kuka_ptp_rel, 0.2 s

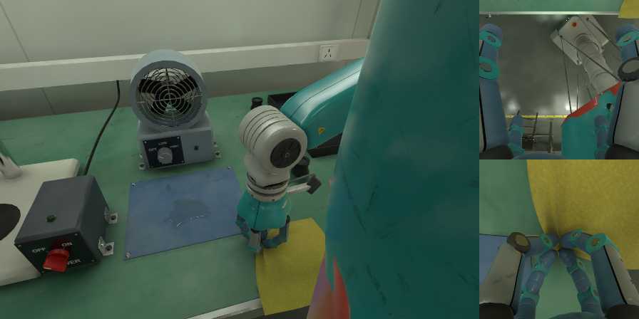R joints 2 59 -50 118 -143 70 137, 222 -330 12, 1 2 -100, -11 99 2, 7, tips 0 -11 122, 11 0 123, 0 10 123, -12 0 123. L joints 113 24 -64 85 -66 101 -1, 353 -33 532, 0 0 -100, 0 -100 0, 126, tips 0 73 123, 73 0 123, 0 -73 123, -73 0 123. Torso joints 601. Camera 118 -75 408, 39 -68 -62, -87 -50 0

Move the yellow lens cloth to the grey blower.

R: GRIP(1.5)
R: SET_thumb({thumb_x 0.0, thumb_y 2.8, thumb_z 0.7})
R: SET_index({index_x -2.3, index_y 0.0, index_z 0.8})
R: SET_middle({middle_x 0.0, middle_y -2.1, middle_z 0.8})
R: SET_ring({ring_x 3.6, ring_y 0.0, ring_z 0.6})
L: PTP_REL {A1 0.01, A2 -0.06, A3 -0.02, A4 -0.08, A5 -0.01, A6 0.01, A7 -0.03}
